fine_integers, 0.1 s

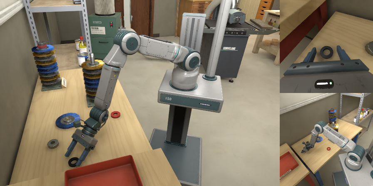R 617 -412 27, 71 -29 -64, -38 -93 0, 70. Base. Camera 1102 28 730, -82 -23 -52, -28 96 1
61683,-41206,2703,26619,-5200,12388,7018,0,0,0

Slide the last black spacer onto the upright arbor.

61685,-41209,1821,26638,-5185,12374,7018,7,-2,1
